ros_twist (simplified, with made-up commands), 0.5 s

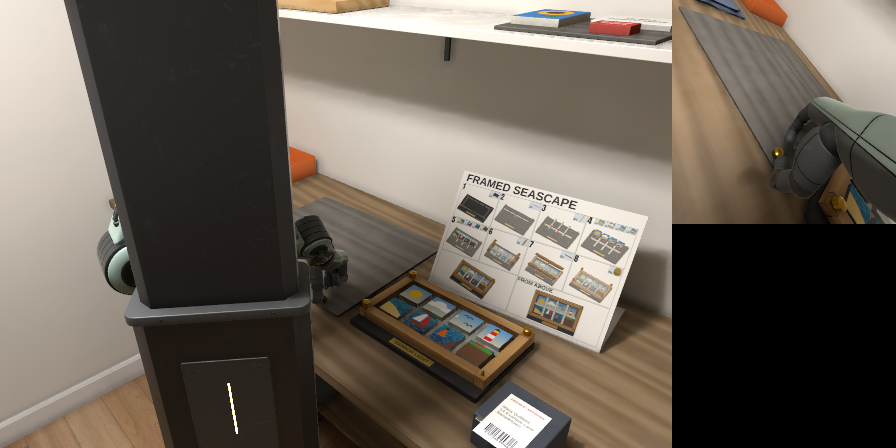R 269 -160 30, -1 0 -100, 94 -35 -1, 15, tips 22 32 129, 23 80 131, 8 52 89, -13 48 79. Base. Camera -776 -137 782, 88 -5 -47, -7 -100 -3

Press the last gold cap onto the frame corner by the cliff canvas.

twist: {linear: {x: 0.001, y: -0.002, z: -0.040}, angular: {x: -0.01, y: -0.01, z: 0.00}}
gripper: {position: 0.007}
thumb: {thumb_x: 0.000, thumb_y: 0.010, thumb_z: 0.000}
index: {index_x: 0.002, index_y: -0.014, index_z: 0.000}
middle: {middle_x: 0.000, middle_y: 0.000, middle_z: 0.000}
ring: {ring_x: 0.000, ring_y: 0.000, ring_z: 0.000}
cmd_vel: {linear: {x: 0.000, y: 0.000}, angular: {z: 0.000}}
